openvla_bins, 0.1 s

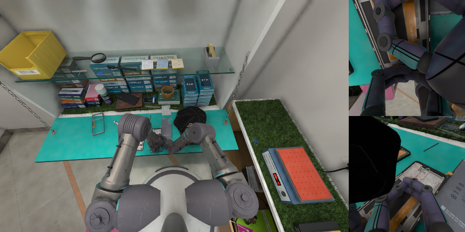R -119 135 808, -68 -21 70, 62 -67 40, 0, tips 0 -4 95, 8 -1 96, -8 -2 95. L -108 209 776, 0 52 86, 99 13 -8, 0, tips 0 3 81, 8 0 82, -8 -1 82. Camera 1528, 0 -52 -86

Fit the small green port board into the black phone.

128 128 128 128 128 128 0 128 128 128 128 128 128 128 128 128 128 127 127 128 128 128 0 128 127 128 128 129 128 128 129 128
